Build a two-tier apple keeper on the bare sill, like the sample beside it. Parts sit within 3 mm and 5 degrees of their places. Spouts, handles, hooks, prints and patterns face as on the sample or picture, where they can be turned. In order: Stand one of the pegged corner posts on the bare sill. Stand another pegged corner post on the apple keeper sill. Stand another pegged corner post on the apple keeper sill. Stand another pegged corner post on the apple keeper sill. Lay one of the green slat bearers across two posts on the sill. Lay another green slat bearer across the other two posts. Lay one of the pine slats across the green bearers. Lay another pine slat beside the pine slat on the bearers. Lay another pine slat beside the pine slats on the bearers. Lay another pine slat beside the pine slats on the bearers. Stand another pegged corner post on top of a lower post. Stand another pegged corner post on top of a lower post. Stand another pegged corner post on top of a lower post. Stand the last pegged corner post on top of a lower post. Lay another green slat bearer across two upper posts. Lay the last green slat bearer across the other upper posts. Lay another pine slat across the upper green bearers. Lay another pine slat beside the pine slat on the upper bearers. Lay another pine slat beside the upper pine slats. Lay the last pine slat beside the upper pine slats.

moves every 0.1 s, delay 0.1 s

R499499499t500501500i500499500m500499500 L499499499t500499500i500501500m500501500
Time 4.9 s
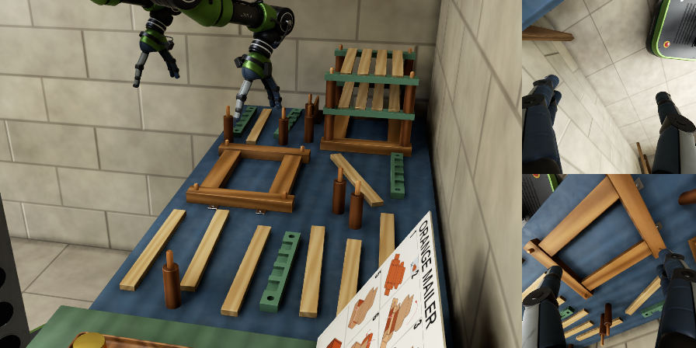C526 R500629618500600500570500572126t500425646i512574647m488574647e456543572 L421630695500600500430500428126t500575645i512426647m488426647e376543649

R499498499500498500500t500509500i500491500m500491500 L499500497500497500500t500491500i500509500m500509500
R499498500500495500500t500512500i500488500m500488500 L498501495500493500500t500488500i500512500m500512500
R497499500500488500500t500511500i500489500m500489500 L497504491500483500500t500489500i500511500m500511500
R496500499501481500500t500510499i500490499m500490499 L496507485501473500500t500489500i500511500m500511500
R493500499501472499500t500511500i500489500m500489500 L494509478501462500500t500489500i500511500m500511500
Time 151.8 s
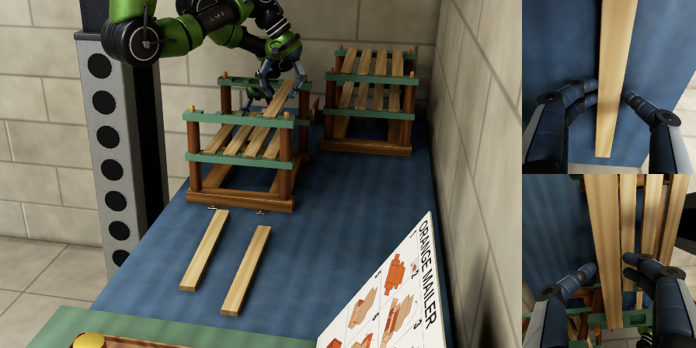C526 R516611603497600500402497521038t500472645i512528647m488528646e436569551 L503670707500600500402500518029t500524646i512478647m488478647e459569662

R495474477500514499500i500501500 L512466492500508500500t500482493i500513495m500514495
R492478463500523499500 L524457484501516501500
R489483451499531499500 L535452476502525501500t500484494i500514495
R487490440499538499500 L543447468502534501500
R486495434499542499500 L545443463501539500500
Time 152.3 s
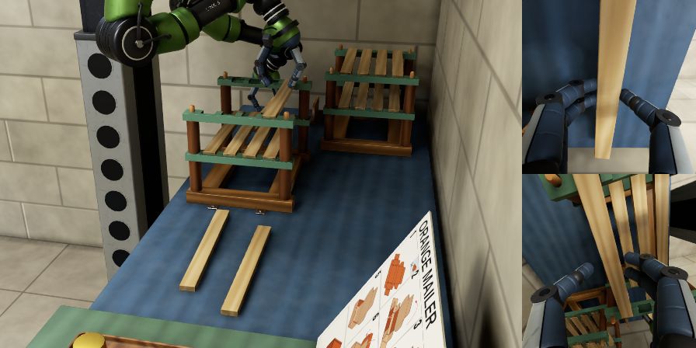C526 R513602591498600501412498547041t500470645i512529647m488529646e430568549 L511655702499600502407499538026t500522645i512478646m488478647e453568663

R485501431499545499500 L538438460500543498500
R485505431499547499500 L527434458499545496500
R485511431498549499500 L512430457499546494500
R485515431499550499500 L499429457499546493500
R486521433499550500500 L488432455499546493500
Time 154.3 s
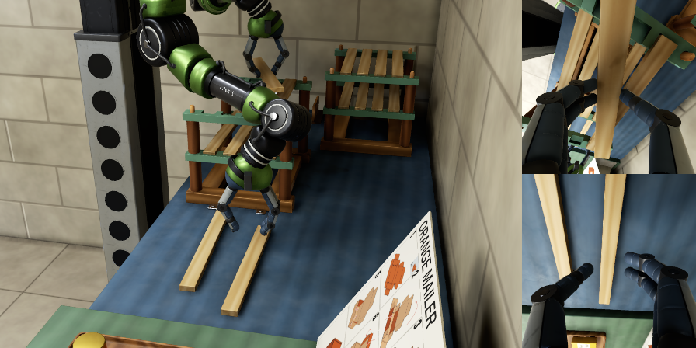C526 R496655502500600500599500487041t500470645i512529647m488529646e456570555 L505604614500600500600500502026t500522645i512478646m488478647e465567694

R498517496 L496516476500519503500
R499510499499503500500 L498512488499510501500
L499507496
hold
hold
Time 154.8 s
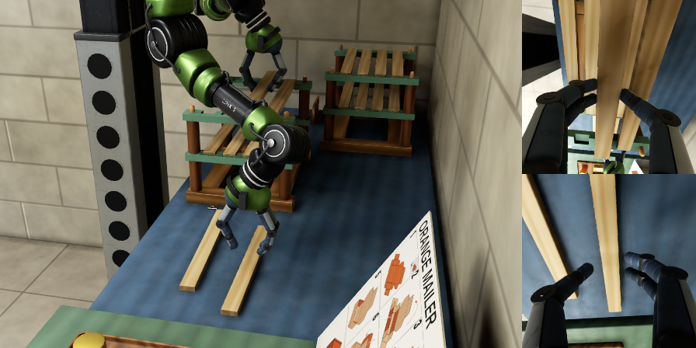C526 R496661500499600500598501478041t500470645i512529647m488529646e458569552 L503610605497600501598503478026t500522645i512478646m488478646e466568691

hold
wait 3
L499499502
R499499502
hold
hold
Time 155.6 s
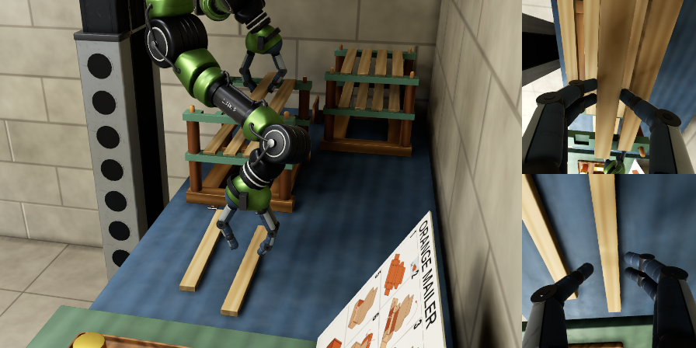C526 R496661500499600500598500478041t500470645i512529647m488529646e458569552 L504610606497600500598503479026t500522645i512478646m488478646e466568691

hold
R499505500 L499502501501500500500
R499511500 L499504500
R499520499 L498506500
R499525499500500499500 L498507500
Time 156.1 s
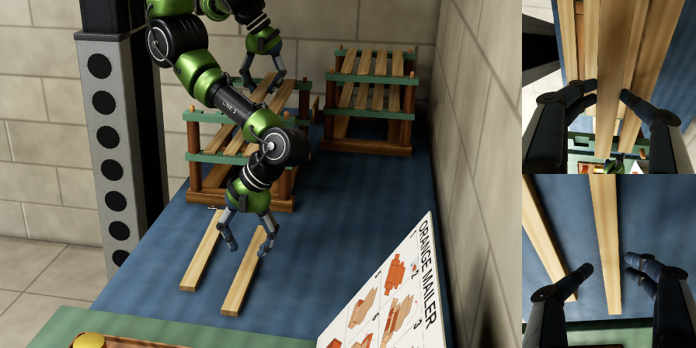C526 R496663500499600500598501478041t500470645i512529647m488529646e458569552 L503611606497600501598503479026t500522645i512478646m488478646e466568691

R499524500 L498508501500501498500t500485495m500515495
R499518501 L498507501500501497500
R499510501 L498506501499500495500
R499504501 L498504501499500495500
hold
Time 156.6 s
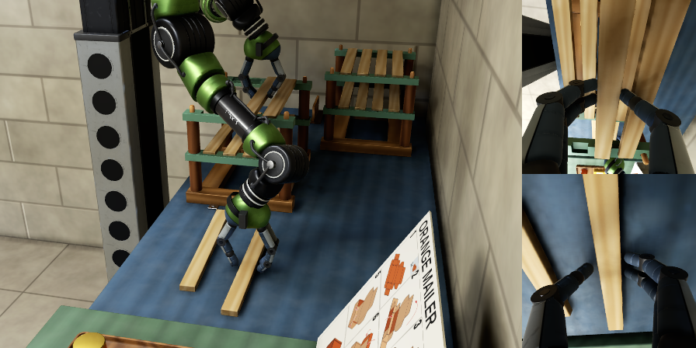C526 R495671500500600500598500478041t500470645i512529647m488529646e462568548 L503614605500600501598500478026t500522645i512478646m488478646e466568692

hold
hold
L499500501
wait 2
R500500500t500505500i500495500m500495500 Lt500492498i500507498m500507498
R500501500 L499499501t500499500i500501500m500501500
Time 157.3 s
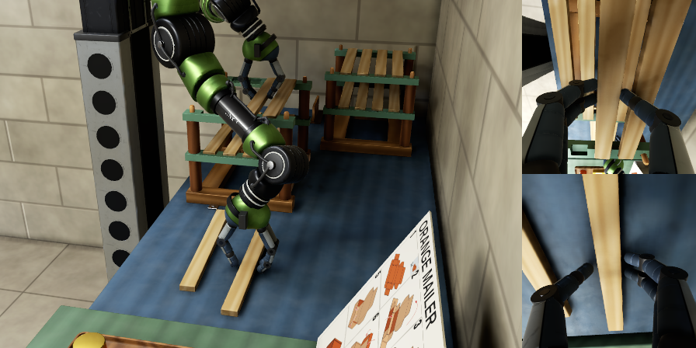C526 R496671500500600500598500478040t500471645i512528647m488528646e462568548 L503614605503600501598498478027t500522645i512478646m488478646e467567693

Rt500505500i500495500 Lt500501500i500498500m500498500
Rt500505500i500495500m500495500 L498499501t500502500i500497500m500497500
Rt500505500i500495500m500495500 L498496501
Rt500500501i500495500 L498492501
R499495501t500504499i500497499m500498499 L499485501t500501499
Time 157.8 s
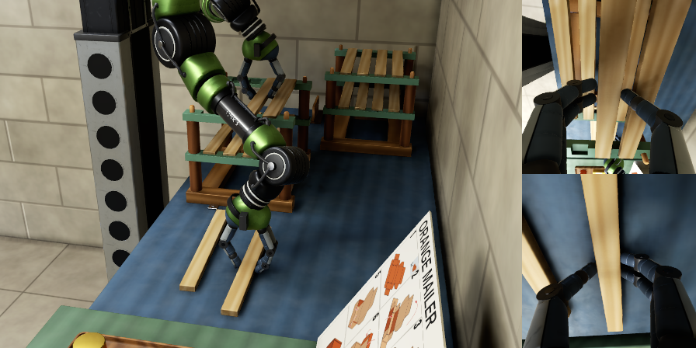C526 R496671499500600500598500478029t500476646i512522647m488522647e462568548 L503613606503600501598498478033t500525645i512475646m488475647e467567693

R499489501t500511496i500493497m500493497 L500479501
R499479502500499500500t500518493i500489496m500489496 L502474505500498500500t500501500
R498469505500496500500i500487496m500488496 L505471510500497500500
R497459513500488499500t500517494i500486496m500487496 L511471518500494500500t500501501m500499500
R496450521500480499500t500516494 L517473525500491501500
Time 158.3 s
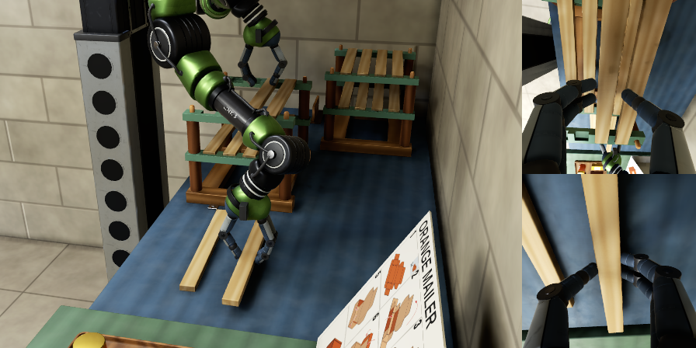C526 R496663501500600500598500482026t500478645i512522647m488522646e458569553 L505603608502600500598498481034t500526645i512475646m488475647e466567693

R495443531500471498500 L523476534500487501500
R495439538500465498500 L527479539500485501500
R494437544500459498500 L530481544500484501500
R494436548499456498500 L532483546500483500500
R494437551499454498500 L533484547500482500500
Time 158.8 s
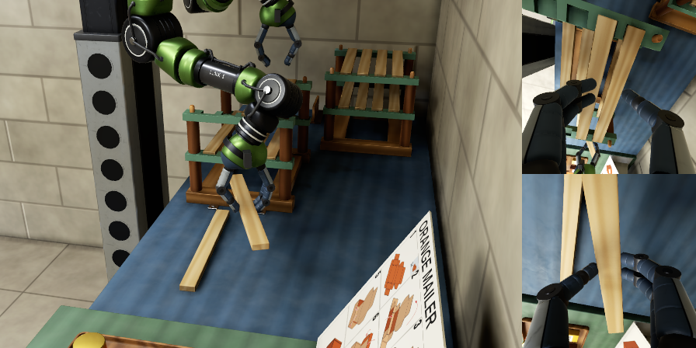C526 R494642513503600500597497524026t500478645i512522647m488522646e443570566 L515596621500600500600500498035t500527646i512475646m488474647e460567694

R494438553499452498500 L533485547500482500500
R494441556499451498500 L533487546500483500500
R495445557499451498500 L533488546501483500500
R495452557499452499500 L533489545501483499500
R496459554499454499500 L533490545501482499500
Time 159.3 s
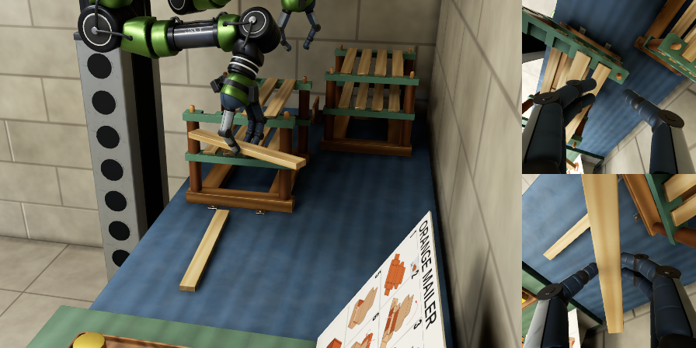C526 R493618535505600501561496579026t500478645i512522647m488522646e419565571 L528590640499600500597501523035t500527646i512475646m488474647e451566689

R497466552499456499500 L533491544501483499500
R498472550499458499500 L532493543501483500500
R499477550499460500500 L530496540501485500500
R499482550499460500500 L527500535501487500500
R499486551499459501500 L521506529501489499500
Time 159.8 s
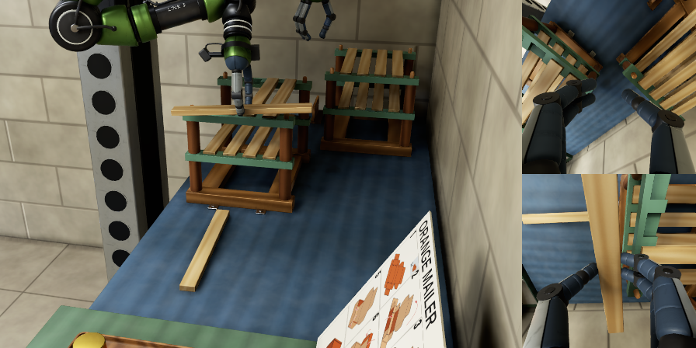C526 R492604558505600501501499600026t500478645i512522647m488522646e408560549 L542587658499600500589501546035t500527646i512475646m488474647e454569676

R498489554499458501500 L516510522501492499500
R498493559499454501500 L510513515
R498496564499450502500 L506513509500497500500
R498500570499446502500 L502511504
R499504574500443503500 L500507502
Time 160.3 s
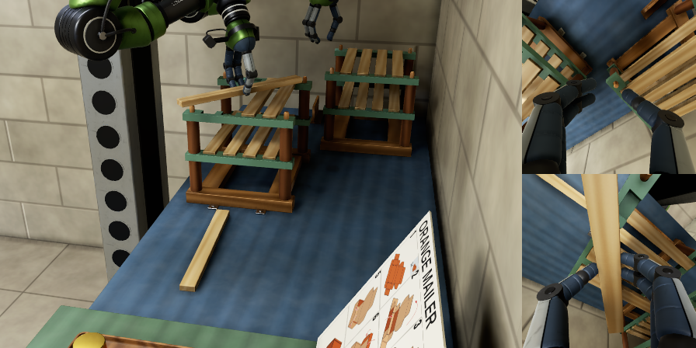C526 R492601579503600501447500585026t500478645i512522647m488522646e418561535 L547591664500600500585500553035t500527646i512475646m488474647e455569674

R498510572500445503500
R498514566500450503500
R498518552500461502500
R499520537501472502500 L499500500
R499518522501484501500
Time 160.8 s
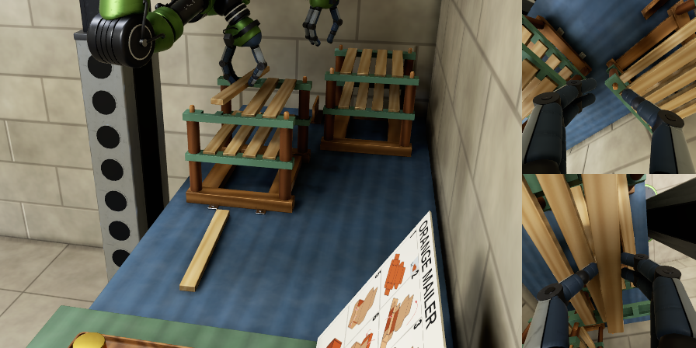C526 R491607605498600500404498529026t500478645i512522647m488522646e434566536 L547593664499600500585500553035t500527646i512475646m488474647e455569674

R499513511501492501500
R499508504
hold
hold
hold
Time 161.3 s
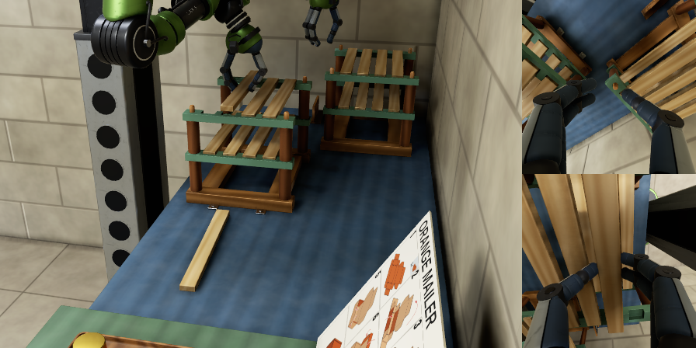C526 R491610608497600500403497522026t500478645i512522647m488522646e435566537 L547593664499600500585500553035t500527646i512475646m488474647e455569674

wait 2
R499501501
R499503501500499499500
R500505501
R499507500t500515495i500485495
R499508500499500498500
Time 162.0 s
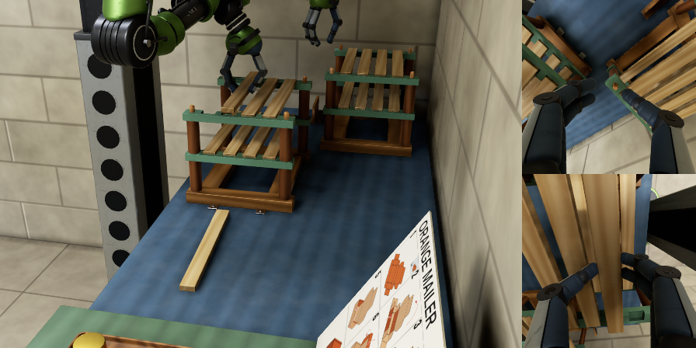C526 R492611608497600500402497521026t500478645i512522647m488522646e435566537 L547593664499600500585500553035t500527646i512475646m488474647e455569674

R498507501499500497500
R498506501499500495500
R498504501499500495500
R499503500
hold
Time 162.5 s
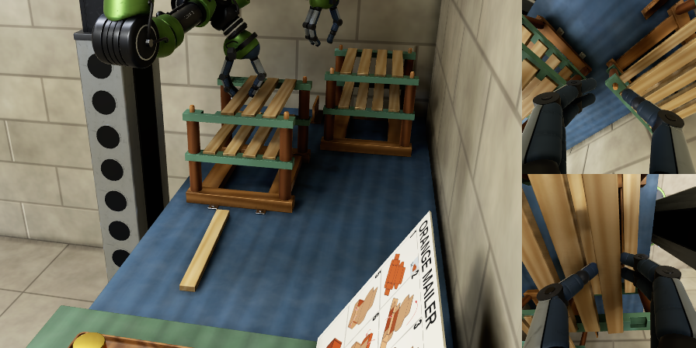C526 R491614609503600499402503521026t500478645i512522647m488522646e436566535 L547593664499600500585500553035t500527646i512475646m488474647e455569674

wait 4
R499500500
hold
hold
Rt500508498i500492498m500493498
R499499500t500501500i500500501m500500501
Rt500499500i500502500m500502500
R499499500t500498500i500503500m500503500
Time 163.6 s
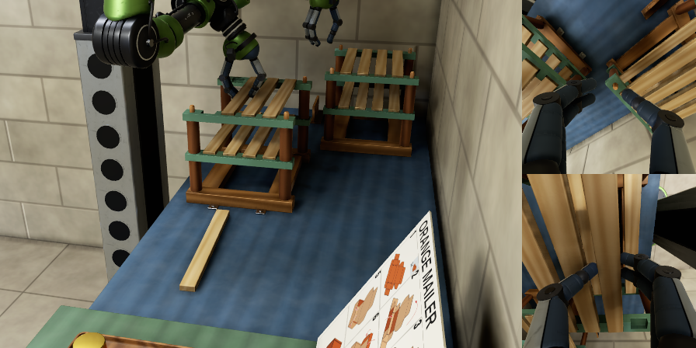C526 R491614608503600499402503521027t500477645i512522647m488522646e436565535 L547593664499600500585500553035t500527646i512475646m488474647e455569674

R499495500
R499488499
R499480497500502500500
R499474491500507500500t500499500i500501500
R499473478501517500500
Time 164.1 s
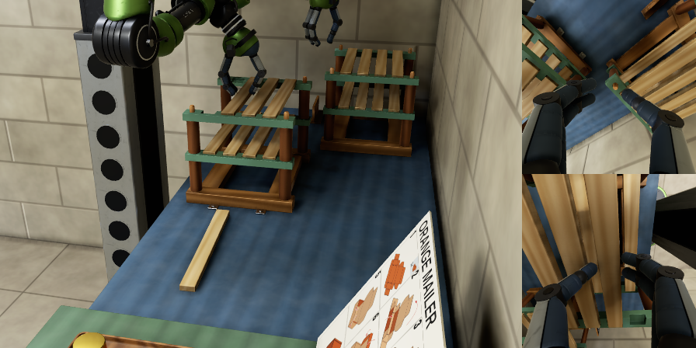C526 R491611608503600499402503522032t500475645i512525647m488525646e436565535 L547593664499600500585500553035t500527646i512475646m488474647e455569674

R500475463501529500500t500498500
R500482447502541500500
R501489435502550500500
R501495430502554500500
R501500431502553500500
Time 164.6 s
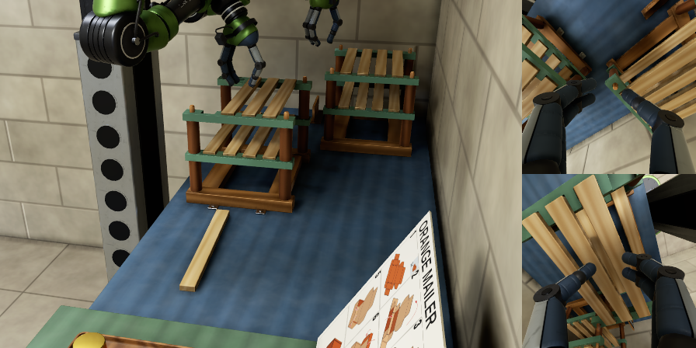C526 R492602590503600501424502565035t500473645i512526647m488525646e426563532 L547593664499600500585500553035t500527646i512475646m488474647e455569674

R501503436502549501500
R501506442502545501500
R502509446501542501500
R502513449501540501500
R502517450500539502500
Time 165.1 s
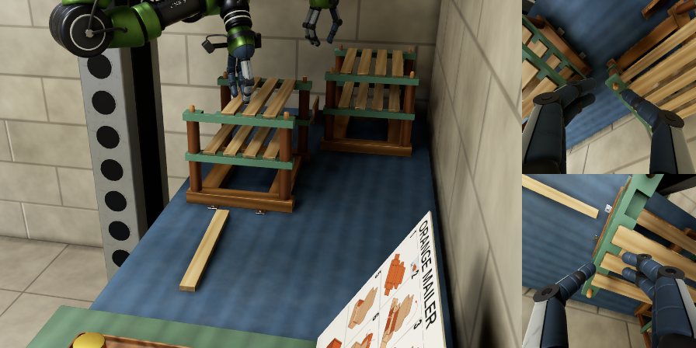C526 R492604565502600503480498598035t500473645i512526647m488525646e410561546 L547593664500600500585500553035t500527646i512475646m488474647e455569674

R502522450500539502500
R502529449500541503500
R501536447500544503500
R499546446500548503500
R495553446499551503500
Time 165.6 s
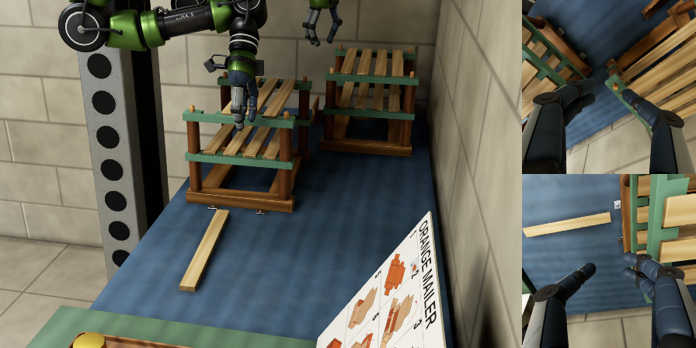C526 R493613547500600503531497595035t500473645i512526647m488525646e412563562 L547593664500600500585500553035t500527646i512475646m488474647e455569674

R489560449499554503500 L500500500
R481563452498556503500
R472563459497558502500
R464561466497558502500
R460556475497554501500
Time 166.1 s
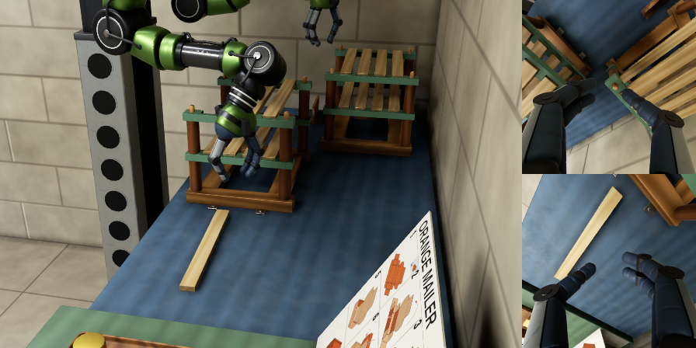C526 R486639525499600503591500541035t500473645i512526647m488525646e430568573 L547593664499600500585500553035t500527646i512475646m488474647e455569674

R460551482497548500500
R468543489497536500500
R477535494498524500500
R487524497499513500500
R494516499
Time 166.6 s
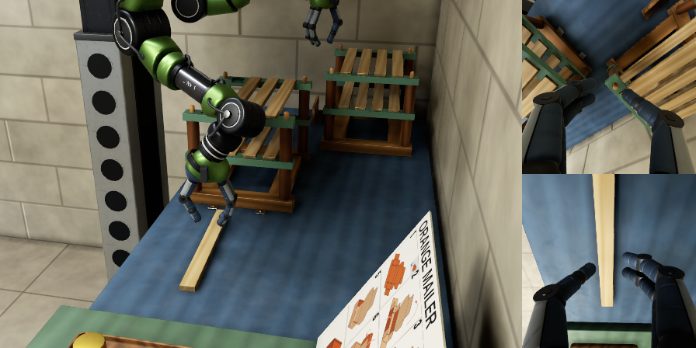C526 R473658519500600500599500486035t500473645i512526647m488525646e437569574 L547593664500600500585500553035t500527646i512475646m488474647e455569674

hold
hold
hold
hold
R499505500t500497500i500503499m500503500
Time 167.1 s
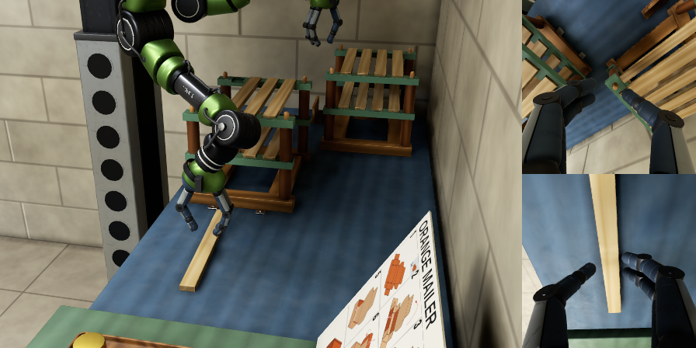C526 R473661519500600500599500483035t500473645i512526647m488525646e438569574 L547593664499600500585500553035t500527646i512475646m488474647e455569674

R499511500
R500520500i500502500m500503500
R500525500499501500500
R500523500
R499518500
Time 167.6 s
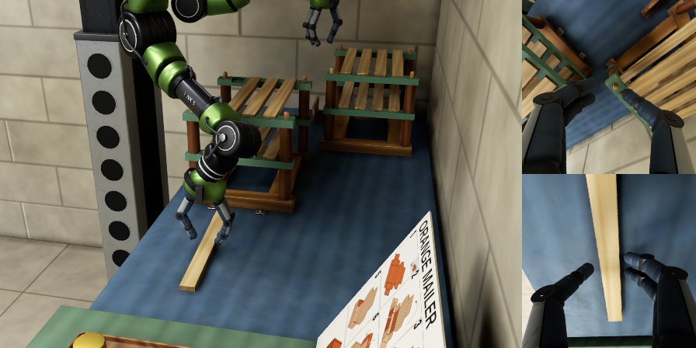C526 R473668519499600500598501482041t500470645i512528647m488528647e440570571 L547593664499600500585500553035t500527646i512475646m488474647e455569674

R500511500500500499500
hold
hold
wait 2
Rt500504500i500495500m500495500
R499500501
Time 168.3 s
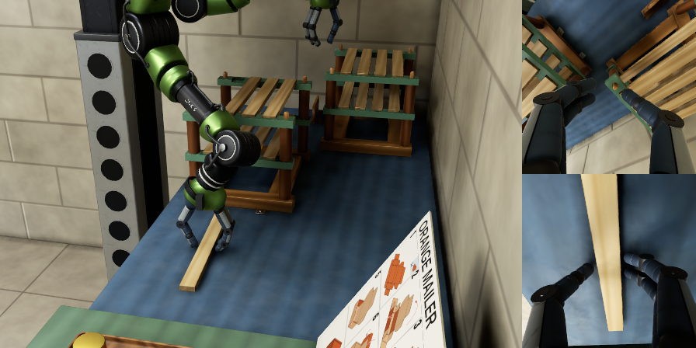C526 R473671519500600500598500482040t500470645i512528647m488528647e441570570 L547593664499600500585500553035t500527646i512475646m488474647e455569674

Rt500504500i500495500m500495500
Rt500504500i500495500m500495500
Rt500504500i500495500m500495500
R499499501t500504500i500495500m500495500
R499494501t500503499i500497499m500498499
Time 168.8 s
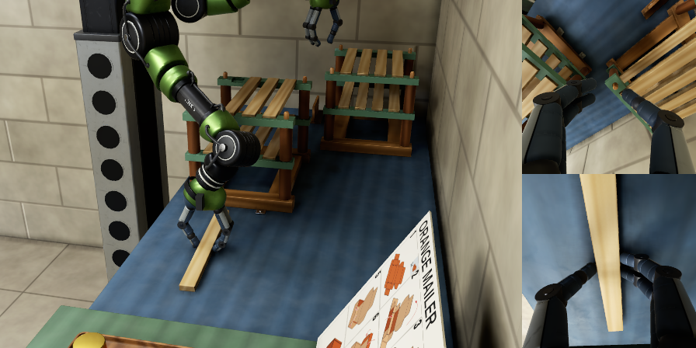C526 R473671519500600500598500482029t500475645i512522647m488522647e441570570 L547593664499600500585500553035t500527646i512475646m488474647e455569674

R500487501500499500500t500510497i500493498m500494498
R504474502500494501500t500516494i500488496m500489496
R509461505499487502500t500517494i500487495m500487496
R518449511499473503500i500486495m500486495
R526441518499460504500
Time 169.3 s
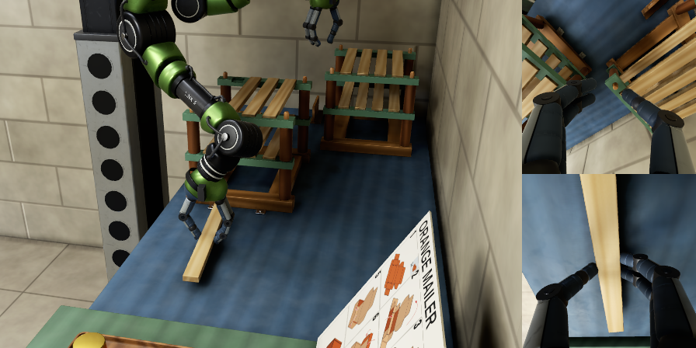C526 R474662520499600499600501491026t500478645i512521647m488521646e436569573 L547593664499600500585500553035t500527646i512475646m488474647e455569674

R531435524500450504500i500486495
R532432529501444504500
R529431533502442503500
R524430537502442501500
R518430541503443499500
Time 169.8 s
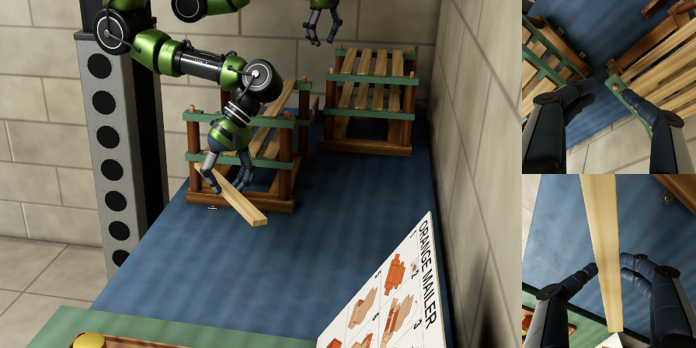C526 R487636530495600497581506558026t500477645i512521647m488521646e422566570 L547593664499600500585500553035t500527646i512475646m488474647e455569674

R511432545503445498500
R505436549503446497500
R501442551503448497500
R497451551503451497500
R495460550502454497500
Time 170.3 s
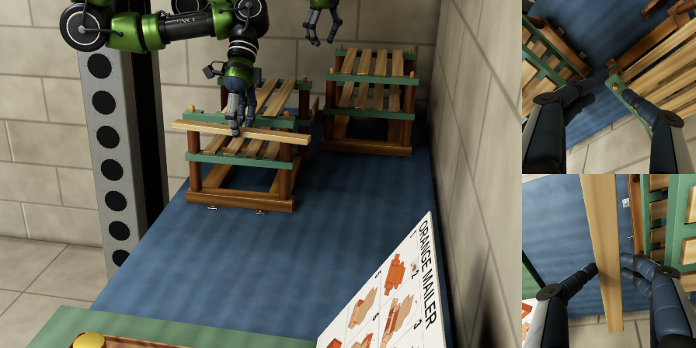C526 R491612547499600498526502596026t500477645i512521647m488521646e410562560 L547593664499600500585500553035t500527646i512475646m488474647e455569674

R493469549502458497500
R492476548501460498500
R491483549501462499500
R490489551501462500500
R489495555501460500500
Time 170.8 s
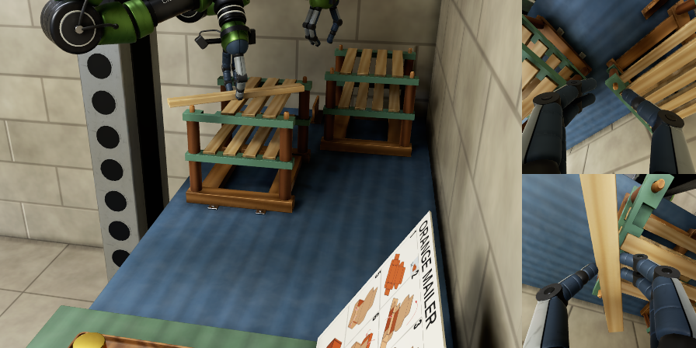C526 R488599568503600500463501593026t500477645i512521647m488521646e413558533 L547593664500600500585500553035t500527646i512475646m488474647e455569674

R488500560500458501500
R485505567500455502500
R484510571500454503500
R483516570501456503500
R484521564501460503500
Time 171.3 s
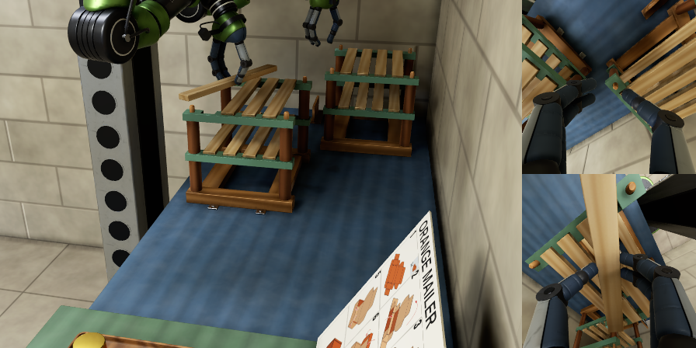C526 R483600593501600501417500555026t500477645i512521647m488521646e434563528 L547593664500600500585500553035t500527646i512475646m488474647e455569674

R487524551501469502500
R490524536501478502500
R494520521
R497514510501494501500
R499508504
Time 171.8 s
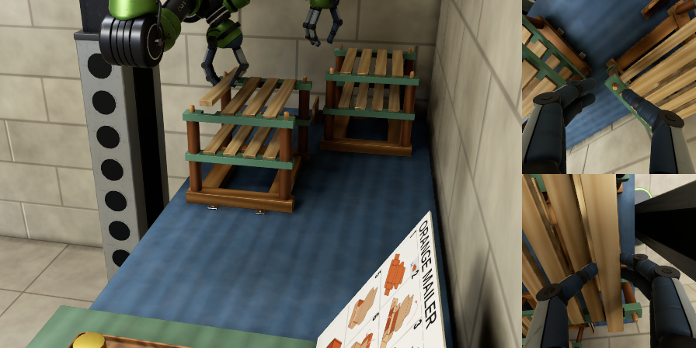C526 R479609610498600501403498523026t500477645i512521647m488521646e440565532 L547593664499600500585500553035t500527646i512475646m488474647e455569674

hold
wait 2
R499500500
hold
R499501500
R498502501499500499500
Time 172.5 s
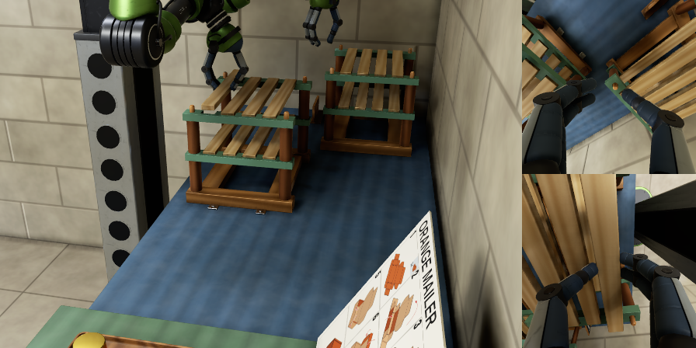C526 R479610611497600501402497522026t500477645i512521647m488521646e440565532 L547593664499600500585500553035t500527646i512475646m488474647e455569674

R498505501
R498507501499501499500
R499507500
R499507500499501498500
R498506500499500496500
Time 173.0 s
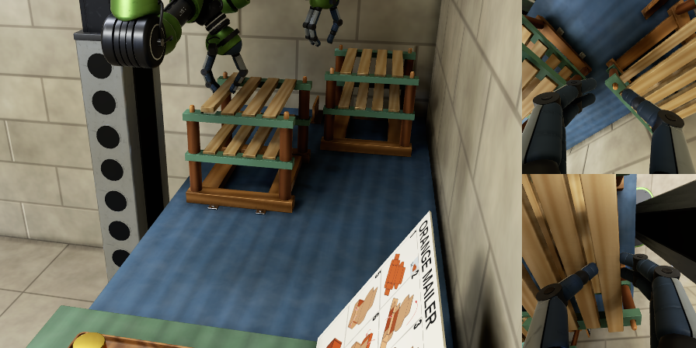C526 R479612611498600500403498522026t500477645i512521647m488521646e441565532 L547593664499600500585500553035t500527646i512475646m488474647e455569674

R498506501499500495500
R498504501499500495500
hold
hold
R499500500
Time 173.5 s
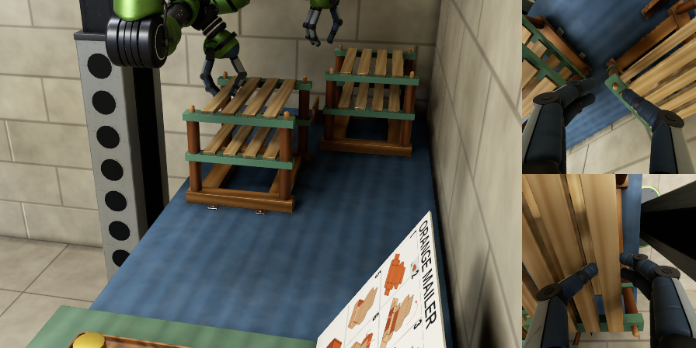C526 R479614611504600499403504522026t500477645i512521646m488521646e442565532 L547593664499600500585500553035t500527646i512475646m488474647e455569674

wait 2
Rt500508498i500493498m500493498
Rt500499500i500499500m500499500
R499499500t500499500i500501500m500501500
Rt500498500i500503500m500503500
R500494500
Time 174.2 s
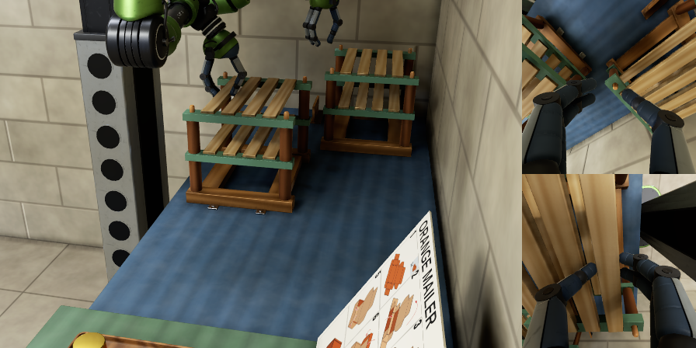C526 R479614611504600499403504523030t500475645i512522647m488522646e443565532 L547593664500600500585500553035t500527646i512475646m488474647e455569674

R500487500
R502476499
R505466498i500502500m500501500
R515459494500500501500m500501500
R527455489500501502500t500499500m500501500
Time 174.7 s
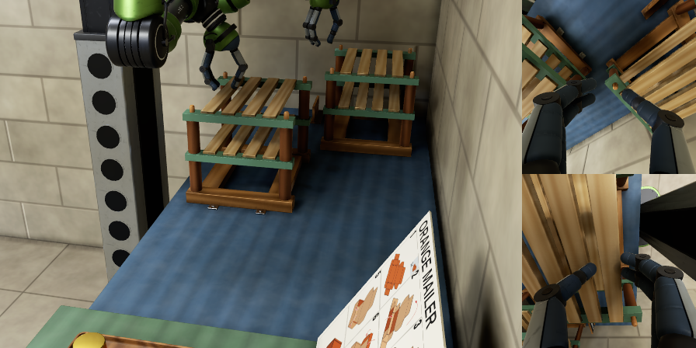C526 R480606611504600499403504522033t500474645i512525647m488524646e442565533 L547593664500600500585500553035t500527646i512475646m488474647e455569674

R540455483501502502500m500501500
R549456479501502502500
R556458476500502501500
R560459474500502501500
R562460472
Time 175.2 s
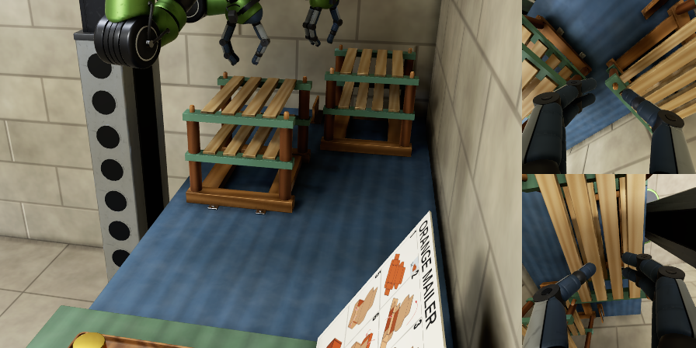C526 R497589603500600500403500525035t500473645i512526647m488525646e435568545 L547593664500600500585500553035t500527646i512475646m488474647e455569674

R562462471
R559465471499499499500
R554469472
R546476475499498499500
R537485478
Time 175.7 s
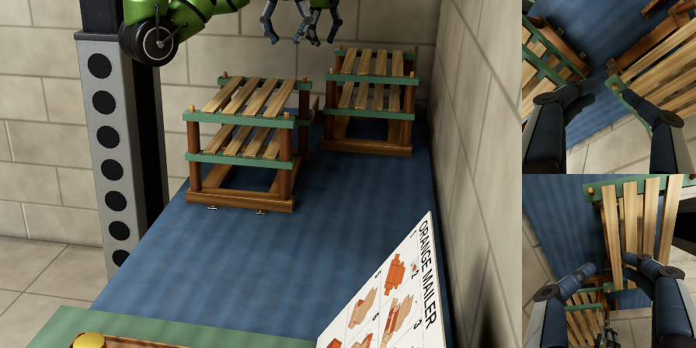C526 R521574592500600500403500525035t500473645i512526647m488525646e447570561 L547593664500600500585500553035t500527646i512475646m488474647e455569674

R526497484500498499500
R516506489
R508510495
R502509498
R500506499
